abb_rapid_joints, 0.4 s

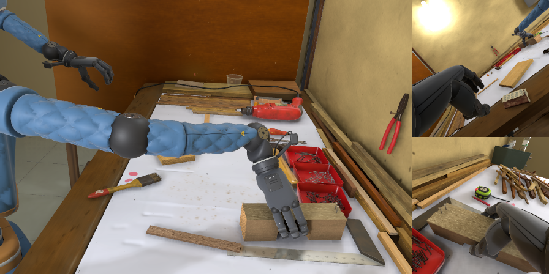R joints 97 62 -94 47 53 -78 130, 579 -764 35, 37 -22 -90, -62 -78 -6, 56, tips 16 11 123, 27 85 124, 6 82 124, -15 78 121. L joints 142 53 -138 127 -12 -12 117, 548 110 155, 35 -42 -84, -54 64 -55, 40, tips 17 -19 124, 26 -75 124, 6 -75 124, -15 -76 121. Torso joints 207. Camera -58 -1086 553, 64 64 -42, 73 -68 6
T_ROB_R: MoveAbsJ [97.5,61.9,-93.6,46.8,52.6,-78.4,129.8], vmax, fine, tool0;
T_ROB_R: g_MoveTo 56.0;
T_ROB_R: Set_thumb [16.2,11.0,123.4];
T_ROB_R: Set_index [27.0,84.9,124.4];
T_ROB_R: Set_middle [5.6,82.1,124.4];
T_ROB_R: Set_ring [-15.3,77.6,120.7];
T_ROB_L: MoveAbsJ [141.7,53.1,-138.0,127.0,-12.2,-12.4,116.6], vmax, fine, tool0;
T_ROB_L: g_MoveTo 39.9;
T_ROB_L: Set_thumb [17.1,-18.6,123.5];
T_ROB_L: Set_index [26.1,-75.0,124.5];
T_ROB_L: Set_middle [5.6,-74.9,124.1];
T_ROB_L: Set_ring [-15.2,-75.7,121.2];
Set_torso [207.1];

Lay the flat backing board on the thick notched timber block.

T_ROB_R: MoveAbsJ [102.4,62.7,-97.6,48.4,53.9,-80.3,129.2], vmax, fine, tool0;
T_ROB_R: g_MoveTo 40.4;
T_ROB_R: Set_thumb [19.6,43.5,116.4];
T_ROB_R: Set_index [25.1,65.0,122.1];
T_ROB_R: Set_middle [5.6,73.0,122.3];
T_ROB_R: Set_ring [-15.3,75.0,120.9];
T_ROB_L: MoveAbsJ [142.0,53.2,-138.2,127.1,-12.2,-12.3,116.6], vmax, fine, tool0;
T_ROB_L: g_MoveTo 40.3;
T_ROB_L: Set_thumb [17.2,-18.3,123.6];
T_ROB_L: Set_index [25.8,-74.9,124.5];
T_ROB_L: Set_middle [5.6,-74.5,124.2];
T_ROB_L: Set_ring [-15.5,-75.8,121.1];
